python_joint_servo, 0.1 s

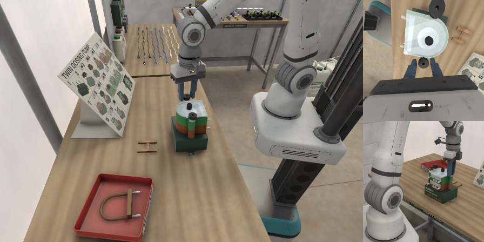R joints -23 12 117 -1 51 -101, 459 168 159, 1 0 -100, 82 57 0, 35. Torso joints 484. Base. Camera 388 801 575, 10 -76 -64, -99 -16 3
arm.servo_j([-0.403, 0.212, 2.044, -0.009, 0.882, -1.771])
arm.gripper.move(0.035)
torso.move(0.484)
base.move(0.000, 0.000, 0.000)

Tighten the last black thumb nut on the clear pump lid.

arm.servo_j([-0.403, 0.211, 2.042, -0.009, 0.884, -1.773])
arm.gripper.move(0.017)
